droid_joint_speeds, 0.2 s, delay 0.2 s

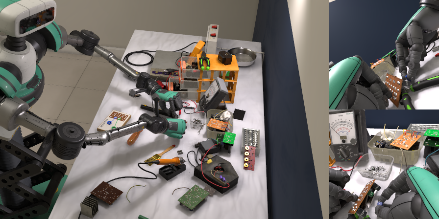R joints 84 15 -88 65 70 -24 63, 662 120 21, -8 69 -72, 99 11 -1, 0, tips 15 36 124, 16 56 126, 7 44 66, -10 41 60, -21 41 54. L joints 51 56 -57 92 -14 3 80, 653 183 22, 53 -40 -75, -66 36 -66, 0, tips 21 -44 80, 18 -45 124, 6 -43 74, -10 -40 66, -22 -38 60. Torso joints 153. Base. Camera 787 -1329 1181, -10 80 -59, 99 15 4

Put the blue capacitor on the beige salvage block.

[0.03, 0.06, 0.03, 0.06, 0.03, -0.05, -0.02, 1.00, 0.000, 0.000, 0.000, 0.000, 0.000, 0.000, 0.000, 0.000, 0.000, 0.000, 0.000, 0.000, 0.000, 0.000, 0.000, 0.00, 0.00, 0.00, -0.01, 0.00, 0.01, 0.00, 1.00, 0.000, 0.000, 0.000, 0.000, 0.000, 0.000, 0.000, 0.000, 0.000, 0.000, 0.000, 0.000, 0.000, 0.000, 0.000, 0.000, 0.000, 0.000, 0.00]
